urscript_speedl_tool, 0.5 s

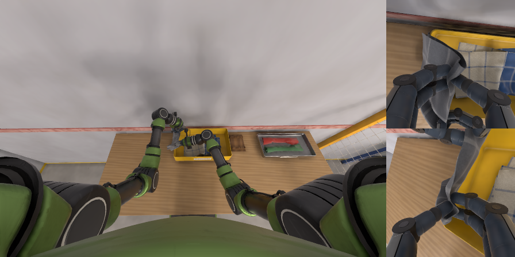R -99 816 382, -58 77 25, 78 45 43, 0, tips 0 -5 141, 12 8 145, -12 7 144. L -101 800 479, 7 99 12, 100 -8 2, 0, tips 0 8 142, 12 -8 144, -12 -8 144. Base. Head 0 58. Camera 978, 0 85 53, 100 0 0

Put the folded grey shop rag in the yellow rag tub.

speedl(in_tool([-0.053, 0.119, -0.019, 0.06, 0.03, 0.02]), a=5) # right
rq_move(255) # right
set_thumb([0.000, 0.000, 0.000]) # right
set_index([0.000, 0.000, 0.000]) # right
set_middle([0.000, 0.000, 0.000]) # right
speedl(in_tool([-0.010, 0.110, 0.069, 0.16, -0.02, 0.03]), a=5) # left
rq_move(255) # left
set_thumb([0.000, 0.000, 0.000]) # left
set_index([0.000, 0.000, 0.000]) # left
set_middle([0.000, 0.000, 0.000]) # left
set_base([0.000, 0.000, 0.000])
set_head([0.00, 0.00])
